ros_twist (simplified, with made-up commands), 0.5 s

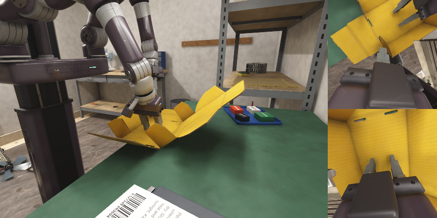R 497 -2 879, -2 35 -94, 100 5 0, 43. L 423 141 966, 26 -36 -89, -61 -78 14, 0. Base. Camera 796 -506 1126, -43 85 -29, 90 44 -2

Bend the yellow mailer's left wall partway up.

right_twist: {linear: {x: 0.000, y: 0.000, z: 0.000}, angular: {x: 0.00, y: 0.00, z: 0.00}}
right_gripper: {position: 0.044}
left_twist: {linear: {x: -0.037, y: 0.066, z: -0.046}, angular: {x: -0.28, y: -0.17, z: 0.65}}
left_gripper: {position: 0.000}
cmd_vel: {linear: {x: 0.000, y: 0.000}, angular: {z: 0.000}}
